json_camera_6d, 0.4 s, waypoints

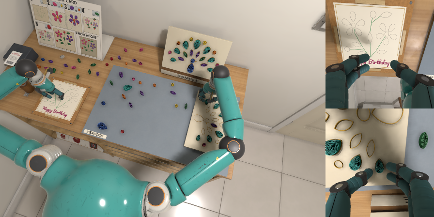R 233 -49 1065, -2 40 92, -96 -26 10, 25, tips 0 -22 146, 12 20 147, -12 21 147. L -522 -61 1006, -1 39 92, 96 27 -11, 40, tips 0 29 145, 12 -28 147, -12 -28 147. Base. Camera 1812, 1 -40 -92
{"right": {"position": [0.233, -0.049, 1.065], "rotation": [-0.282, 0.878, -0.387, -0.959, -0.265, 0.099], "gripper": 0.025, "thumb": [0.000, -0.022, 0.146], "index": [0.012, 0.020, 0.147], "middle": [-0.012, 0.021, 0.147]}, "left": {"position": [-0.522, -0.061, 1.006], "rotation": [0.287, -0.881, 0.377, 0.958, 0.266, -0.107], "gripper": 0.040, "thumb": [0.000, 0.029, 0.145], "index": [0.012, -0.028, 0.147], "middle": [-0.012, -0.028, 0.147]}, "base": [0.000, 0.000, 0.000]}

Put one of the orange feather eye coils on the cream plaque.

{"right": {"position": [0.102, -0.100, 1.074], "rotation": [-0.281, 0.878, -0.387, -0.959, -0.264, 0.099], "gripper": 0.025, "thumb": [0.000, -0.022, 0.146], "index": [0.012, 0.020, 0.147], "middle": [-0.012, 0.021, 0.147]}, "left": {"position": [-0.522, -0.061, 1.006], "rotation": [0.287, -0.881, 0.377, 0.958, 0.266, -0.108], "gripper": 0.040, "thumb": [0.000, 0.030, 0.146], "index": [0.012, -0.028, 0.147], "middle": [-0.012, -0.028, 0.147]}, "base": [0.000, 0.000, 0.000]}
